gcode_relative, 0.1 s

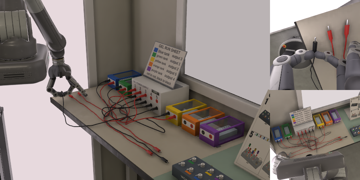R 190 463 812, 4 1 -100, 99 12 4, 0, tips 0 -13 157, 30 108 170, 0 9 159, -30 111 168. Base. Camera 293 -1493 1590, 13 92 -36, 99 -14 -1

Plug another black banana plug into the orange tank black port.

G91 G1 X0.0 Y0.0 Z0.0 A0.0 B0.0 C0.0 S0.3
M100 (index) 0.0 -1.2 1.1
M100 (middle) 0.0 -1.0 -0.9
M100 (ring) 0.0 -1.3 0.7
